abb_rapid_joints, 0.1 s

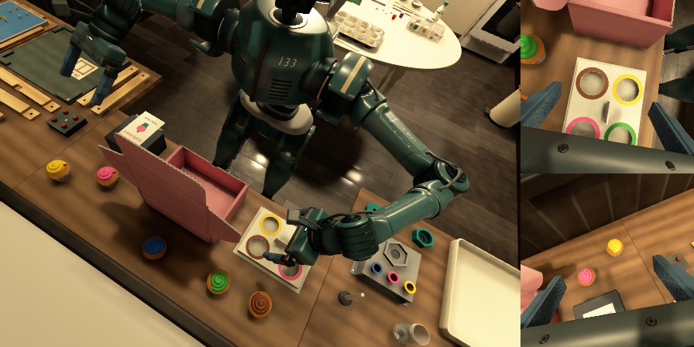R joints 97 73 -68 134 -112 92 67, 443 -298 248, 71 -12 -69, -18 -98 -1, 110. L joints 85 69 -77 102 -65 83 -58, 440 266 126, -1 -50 -87, -100 1 1, 110. Torso joints 396. Base. Camera 674 238 715, -51 -14 -85, -51 85 16
T_ROB_R: MoveAbsJ [96.8,73.0,-68.3,134.0,-112.3,92.2,66.8], vmax, fine, tool0;
T_ROB_R: g_MoveTo 110.0;
T_ROB_L: MoveAbsJ [85.2,69.1,-77.4,101.6,-64.6,82.7,-57.8], vmax, fine, tool0;
T_ROB_L: g_MoveTo 110.0;
Set_torso [395.9];
Set_base [0.0,0.0,0.0];

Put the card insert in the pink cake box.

T_ROB_R: MoveAbsJ [96.7,73.0,-68.4,133.8,-112.4,92.1,66.7], vmax, fine, tool0;
T_ROB_L: MoveAbsJ [85.2,68.9,-77.4,101.4,-64.7,82.6,-57.9], vmax, fine, tool0;
Set_base [-2.6,0.7,0.0];
